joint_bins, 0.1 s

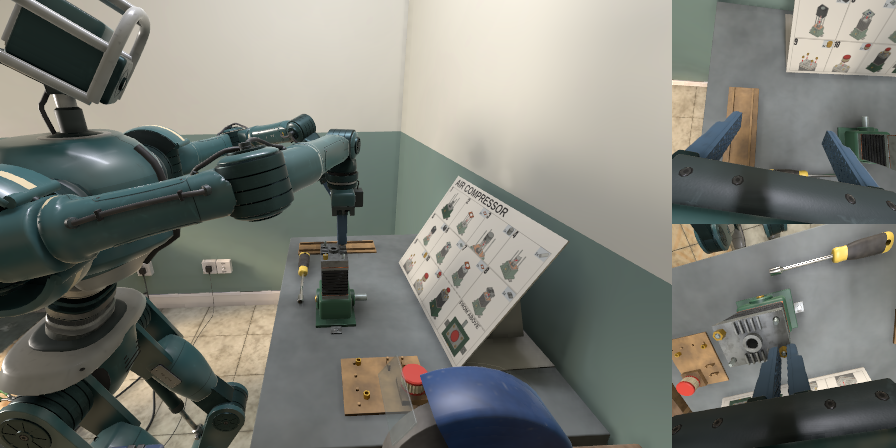R joints 101 -7 -95 61 -78 90 -111, 479 102 176, 0 0 -100, 1 100 0, 9. L joints 91 72 -78 116 -101 76 34, 490 309 212, 49 -9 -87, -18 -98 0, 98. Torso joints 392. Base. Camera 432 -598 497, 4 92 -38, 100 -5 -1

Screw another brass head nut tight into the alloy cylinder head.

129 128 126 129 130 127 173 13 128 128 128 128 128 128 128 228 128 128 128 128
